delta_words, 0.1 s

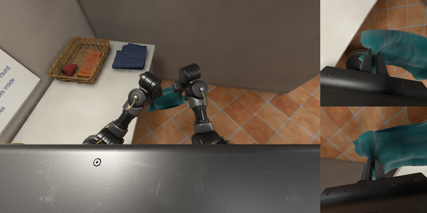R 117 616 410, -5 98 19, -96 0 -28, 9. L -53 616 360, -5 98 19, 96 0 27, 12. Base. Head 0 63. Camera 818, 0 89 45, 100 0 0

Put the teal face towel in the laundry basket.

R left 2 up 1 near 1 tipaway 0 close 2 L left 2 tipaway 0 close 4 B502500499 E499500
